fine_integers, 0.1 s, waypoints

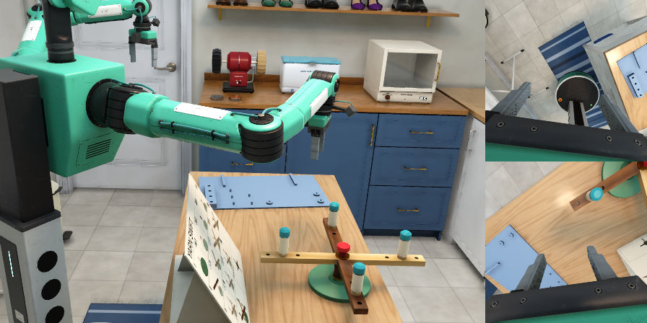R 483 -593 288, 0 0 -100, -95 -30 0, 66. L 569 251 431, 0 0 -100, 0 -100 0, 110. Base. Camera -814 -1265 818, 75 55 -37, 60 -80 4
48261,-59350,28792,25284,-18598,42,6643,56885,25131,43065,-31391,-16,-46,11000,0,0,0

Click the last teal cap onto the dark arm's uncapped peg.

48335,-58964,28854,25271,-18655,32,6643,56824,25089,43098,-31381,-17,-37,11000,0,-5,-1
